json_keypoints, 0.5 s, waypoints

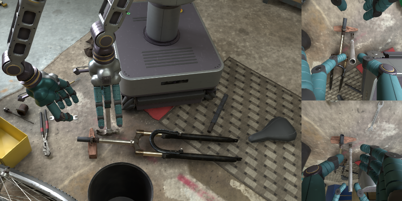R 410 -522 227, -1 45 -89, -100 0 1, 56, tips 0 -43 232, 37 41 234, 0 41 235, -37 41 234. L 420 -349 293, 0 0 -100, -100 0 0, 38, tips 0 34 232, 37 -158 213, 0 -32 235, -37 -164 207. Camera 1372 -420 1402, -62 18 -76, 20 98 7
{"right": {"points": [411.8, -576.1, 333.9, 448.1, -521.4, 226.5, 372.1, -521.7, 227.6], "thumb": [0.0, -43.2, 231.6], "index": [36.8, 40.6, 234.1], "middle": [0.0, 41.0, 234.8], "ring": [-36.8, 40.5, 234.5]}, "left": {"points": [419.7, -349.0, 413.0, 391.2, -349.5, 293.0, 448.8, -349.3, 293.1], "thumb": [0.0, 34.2, 232.0], "index": [36.8, -157.7, 212.6], "middle": [0.0, -31.7, 234.7], "ring": [-36.8, -163.7, 206.6]}}

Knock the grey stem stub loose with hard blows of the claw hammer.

{"right": {"points": [411.9, -576.1, 333.8, 448.1, -521.4, 226.5, 372.2, -521.7, 227.5], "thumb": [0.0, -43.1, 231.7], "index": [36.9, 40.8, 234.0], "middle": [0.0, 41.2, 234.8], "ring": [-36.9, 39.8, 234.4]}, "left": {"points": [419.7, -348.8, 412.9, 397.0, -349.3, 292.9, 442.9, -349.2, 293.0], "thumb": [0.0, 27.5, 232.0], "index": [36.9, -163.4, 206.8], "middle": [0.0, -24.8, 234.7], "ring": [-36.9, -163.8, 206.3]}}
